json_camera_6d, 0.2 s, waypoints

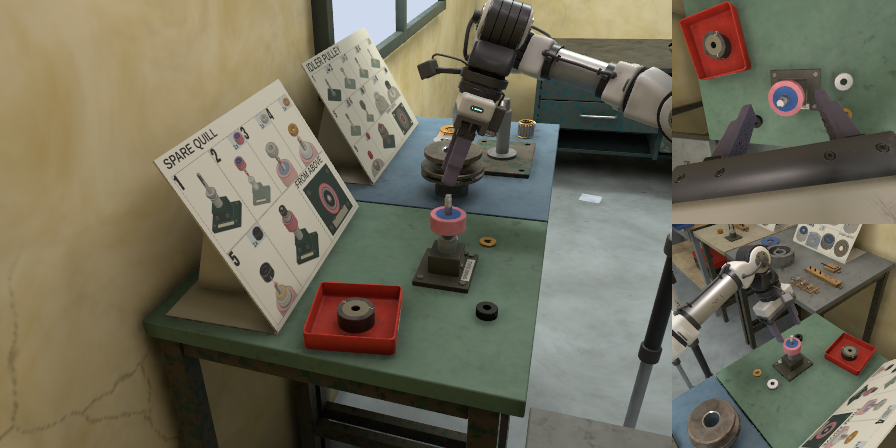R 177 -84 906, -27 89 37, 17 -34 93, 69. Camera 545, -6 -88 -47
{"arm": {"position": [0.177, -0.084, 0.906], "rotation": [-0.948, -0.312, 0.057, 0.167, -0.337, 0.927], "gripper": 0.069}}

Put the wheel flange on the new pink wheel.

{"arm": {"position": [0.179, -0.090, 0.917], "rotation": [-0.906, -0.366, 0.213, 0.330, -0.295, 0.897], "gripper": 0.066}}
